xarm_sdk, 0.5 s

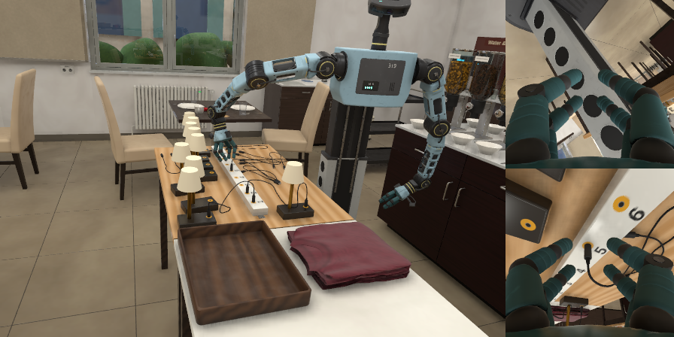R -80 -602 890, 25 25 -94, -65 76 3, 37, tips 18 -27 131, 19 27 131, -19 25 131, -19 -26 130. L -27 223 668, -10 -77 -63, 66 -53 53, 17, tips 19 17 131, 19 -17 131, -19 -16 131, -19 17 131. Base. Camera 1550 -751 1465, -92 16 -36, 14 99 7
right.set_servo_cartesian([-79.8, -601.9, 889.9, 178.3, 20.3, -140.3])
right.set_gripper_position(285)
right.move_thumb(18.4, -26.7, 130.9)
right.move_index(18.6, 26.9, 130.8)
right.move_middle(-18.6, 25.4, 130.5)
right.move_ring(-18.6, -26.2, 130.5)
left.set_servo_cartesian([-27.0, 222.6, 667.5, 140.0, 34.1, 26.4])
left.set_gripper_position(131)
left.move_thumb(18.6, 16.8, 131.2)
left.move_index(18.6, -16.6, 131.1)
left.move_middle(-18.6, -16.4, 131.0)
left.move_ring(-18.6, 16.7, 131.1)
base.move(0.0, 0.0, 0.0)

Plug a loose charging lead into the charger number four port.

right.set_servo_cartesian([-112.5, -583.6, 901.7, 179.1, 10.7, -159.8])
right.set_gripper_position(201)
right.move_thumb(18.4, -21.7, 130.9)
right.move_index(18.6, 21.9, 130.8)
right.move_middle(-18.6, 21.7, 130.6)
right.move_ring(-18.6, -22.5, 130.5)
left.set_servo_cartesian([-27.0, 222.9, 667.4, 140.0, 34.1, 26.4])
left.set_gripper_position(134)
left.move_thumb(18.6, 16.4, 130.7)
left.move_index(18.6, -17.2, 130.6)
left.move_middle(-18.6, -16.8, 131.1)
left.move_ring(-18.6, 16.5, 131.1)
base.move(0.1, 0.1, 0.0)
